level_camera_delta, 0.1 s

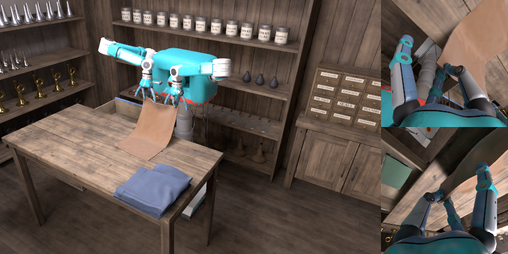R -266 749 1645, -10 98 -17, -48 -20 -85, 0, tips 0 -8 126, 76 0 122, 0 5 127, -75 0 122. L -64 742 1528, -4 100 -8, -49 -9 -87, 0, tips 0 5 125, 75 0 122, 0 -3 127, -75 0 122. Base. Camera 1774, 2 50 86, 100 -3 0

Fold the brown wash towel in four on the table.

R500498500500500500501t500533475i500500500m500455461r500500500 L500498500500500500500t500471476i500500500m500544461r500500500 B500500500
